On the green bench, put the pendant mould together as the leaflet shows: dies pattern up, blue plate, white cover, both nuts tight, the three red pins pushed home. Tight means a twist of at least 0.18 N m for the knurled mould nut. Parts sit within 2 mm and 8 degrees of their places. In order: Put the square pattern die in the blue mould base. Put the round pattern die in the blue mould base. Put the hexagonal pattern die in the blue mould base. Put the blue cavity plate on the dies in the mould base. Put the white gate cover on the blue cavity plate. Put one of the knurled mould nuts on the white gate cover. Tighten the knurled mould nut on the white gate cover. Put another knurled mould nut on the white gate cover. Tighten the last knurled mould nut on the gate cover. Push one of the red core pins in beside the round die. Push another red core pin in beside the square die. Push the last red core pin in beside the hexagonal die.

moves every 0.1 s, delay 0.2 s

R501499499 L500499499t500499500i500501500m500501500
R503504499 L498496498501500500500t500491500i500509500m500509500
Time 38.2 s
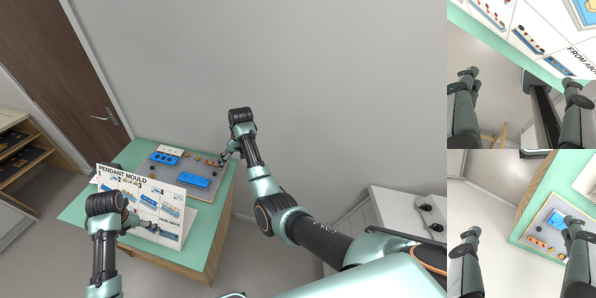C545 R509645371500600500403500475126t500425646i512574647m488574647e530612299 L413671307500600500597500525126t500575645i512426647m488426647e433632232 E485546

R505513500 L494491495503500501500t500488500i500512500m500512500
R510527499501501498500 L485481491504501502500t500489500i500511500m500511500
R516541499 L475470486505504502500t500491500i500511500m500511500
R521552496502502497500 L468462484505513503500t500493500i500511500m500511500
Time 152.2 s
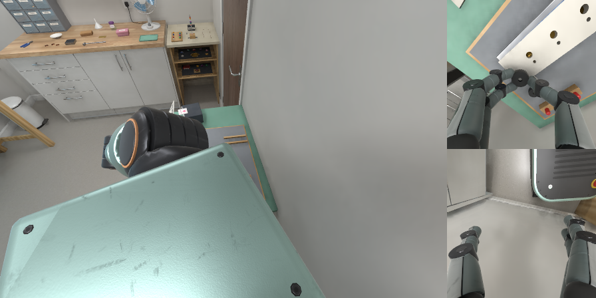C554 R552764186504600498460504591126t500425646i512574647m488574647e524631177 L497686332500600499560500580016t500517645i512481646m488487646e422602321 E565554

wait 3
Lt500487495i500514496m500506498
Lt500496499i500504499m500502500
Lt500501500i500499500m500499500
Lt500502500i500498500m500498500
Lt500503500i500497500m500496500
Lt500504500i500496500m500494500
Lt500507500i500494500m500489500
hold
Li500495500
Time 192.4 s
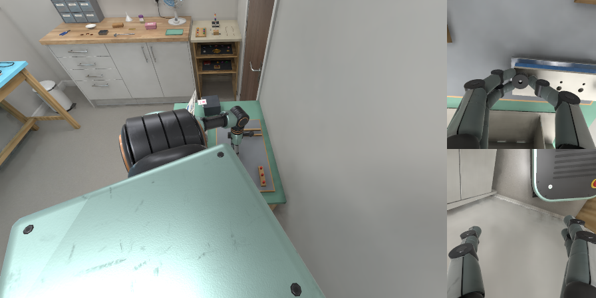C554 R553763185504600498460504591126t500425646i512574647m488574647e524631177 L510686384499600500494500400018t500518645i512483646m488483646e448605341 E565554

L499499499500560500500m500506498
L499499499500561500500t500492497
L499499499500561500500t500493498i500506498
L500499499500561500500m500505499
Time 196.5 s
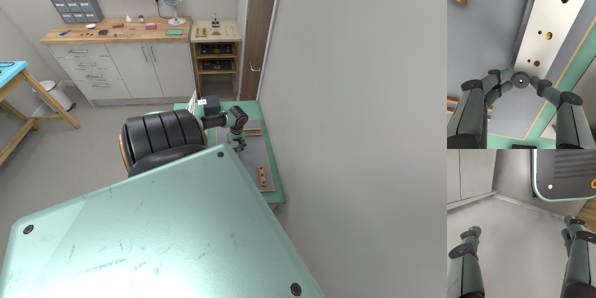C554 R553764185504600498460504591126t500425646i512574647m488574647e524631177 L510686385501600500407500463026t500522645i512479647m488479647e447604341 E565554

L500498499500443500500
L501499499500444499500
L500499499500443499500
L500499499500444500500
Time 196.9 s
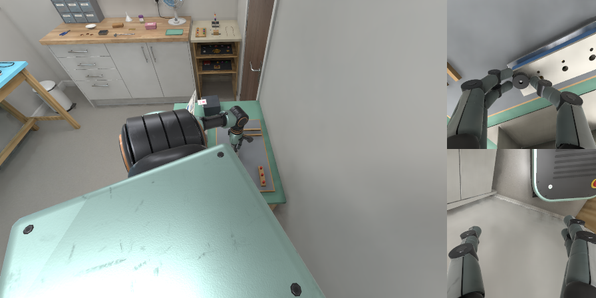C554 R553764185504600498460504591126t500425646i512574647m488574647e524631177 L510686384500600500462500408026t500522645i512479647m488479647e447604341 E565554

L500498499500444500500
L500499499500444500500
L500499500500444500500
L500499500499444500500
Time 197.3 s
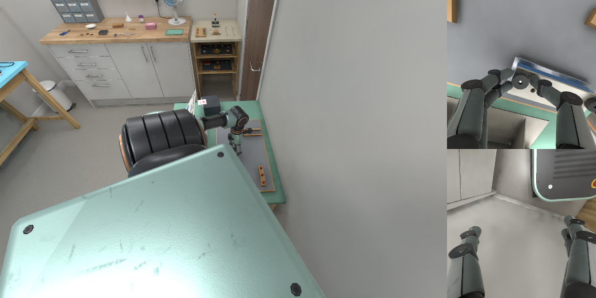C554 R553764185504600498460504591126t500425646i512574647m488574647e524631177 L511686385501600500541500409026t500522645i512479647m488479647e447604341 E565554

L499498499500445499500
L499498499500446500500
L499499499500457500500
L500499499500472500500
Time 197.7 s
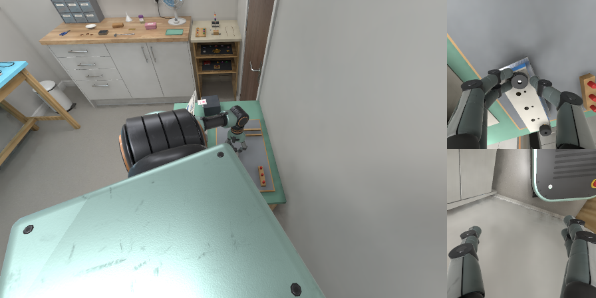C554 R552764185504600498460504591126t500425646i512574647m488574647e524631177 L511686385501600500594499466026t500522645i512479647m488478647e448604341 E565554

L499499499500485500500
hold
hold
hold
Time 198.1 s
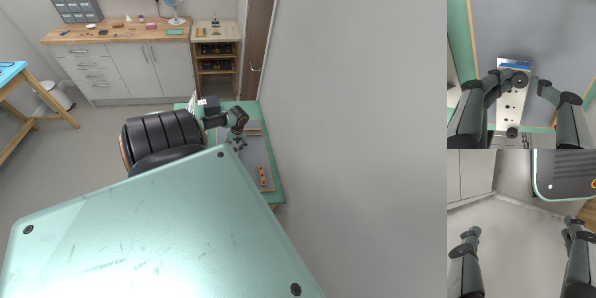C554 R553764185504600498460504591126t500425646i512574647m488574647e524631177 L511686385500600500599500511026t500522645i512479647m488478647e448604341 E565554

hold
Lt500497501i500505500m500504500
Lt500496501m500505500
L500499499500501500500t500496500i500505500m500505500
L500499499500504500500t500499500i500501500m500501500
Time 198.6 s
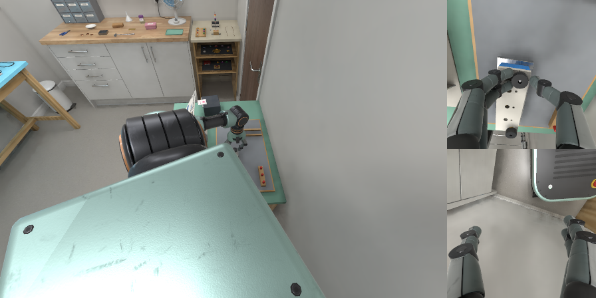C554 R553764185504600498460504591126t500425646i512574647m488574647e524631177 L510686385500600500599500512024t500521645i512480647m488480647e448604341 E565554

L500499499500513500500t500492496i500507497m500506497
L500499499501525500500t500484493i500512495m500512495
L500499499501539500500t500481491i500515494m500515494
L500498498500551500500t500481491i500515494m500516494
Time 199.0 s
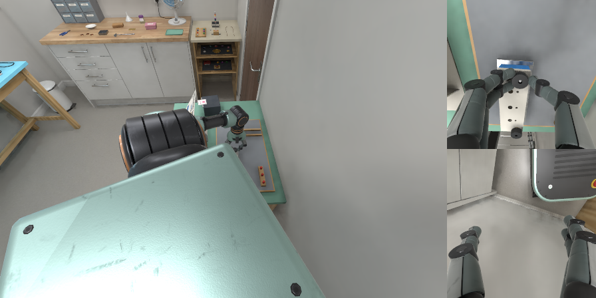C554 R553764185504600498460504591126t500425646i512574647m488574647e524631177 L510686385500600500600500499019t500518645i512483647m488482646e448604341 E565554

L500498498500556500500t500479491i500516494m500517494
L500498498500559500500t500478490i500517493m500518493
L500498498500559500500
L499498498500559500500t500479490
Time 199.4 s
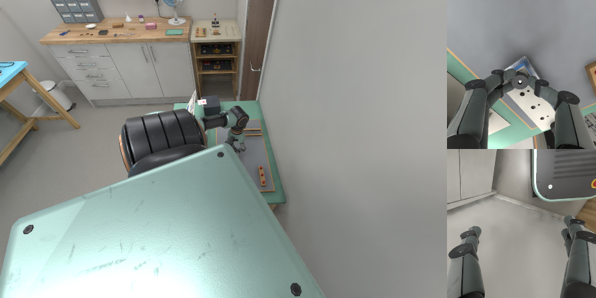C554 R553764185504600498460504591126t500425646i512574647m488574647e524631177 L510686385500600500574500433017t500517645i512484646m488482646e448605341 E565554

L499498499500559500500
L499498499501559500500
L499498499501558500500i500515494m500517494
L499498499500558500500
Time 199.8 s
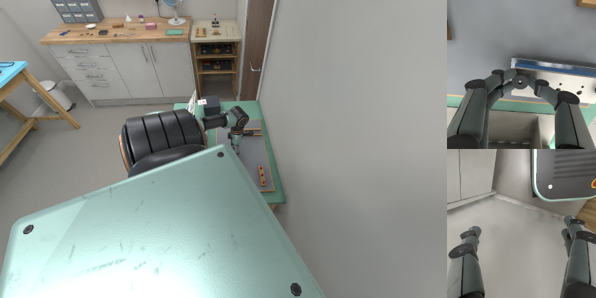C554 R553764185504600498460504591126t500425646i512574647m488574647e524631177 L510686384500600500498500400017t500517645i512484646m488483646e448605341 E565554

L499498499500559500500
L499498500500558500500
L499498500500558500500t500480491
L500498500500559500500
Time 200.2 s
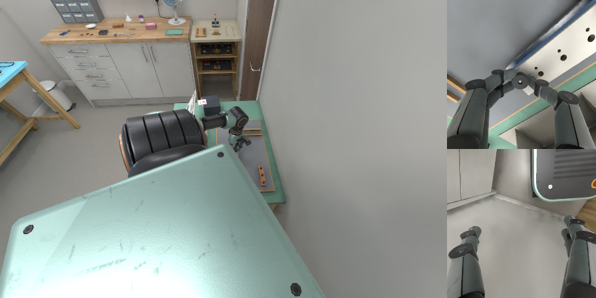C554 R553764185504600498460504591126t500425646i512574647m488574647e524631177 L510686384500600501425500434017t500517645i512484646m488483646e447604341 E565554

L500498500500559500500
L500498500500555500500
L500498500500545500500
L500498499501529500500
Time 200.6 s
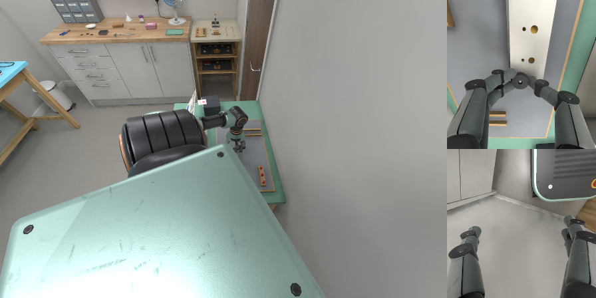C554 R553763185504600498460504591126t500425646i512574647m488574647e524631177 L510686385500600500401500512017t500517645i512484646m488483646e447604341 E565554

L500498499501515500500
hold
hold
hold
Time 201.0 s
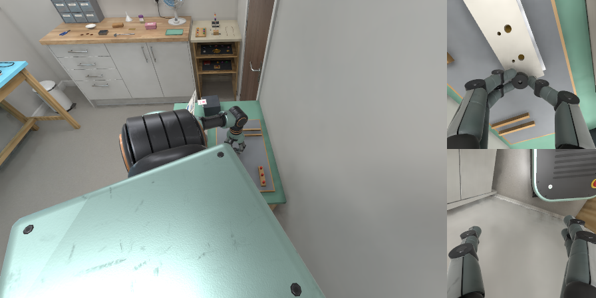C554 R553763185504600498460504591126t500425646i512574647m488574647e524631177 L509686385500600501412500547017t500517645i512484646m488483646e447604341 E565554

L500498499500513500500
L501498499500526500500
L501498500500532500500
L501498499500532500500
